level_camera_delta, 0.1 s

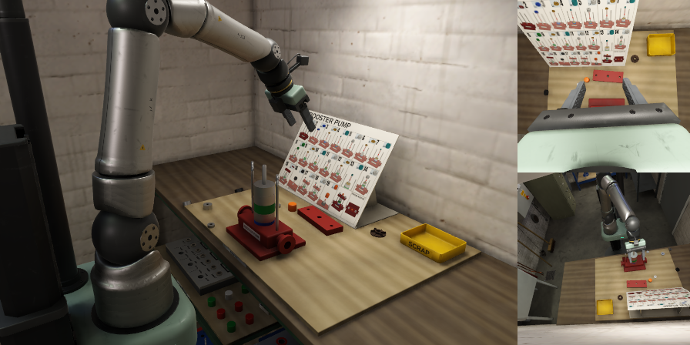R 112 267 1081, 44 84 32, 59 0 -81, 69. Base. Camera 597, 0 35 94, 100 1 0

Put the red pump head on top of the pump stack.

R509537506494477507507 B500500500
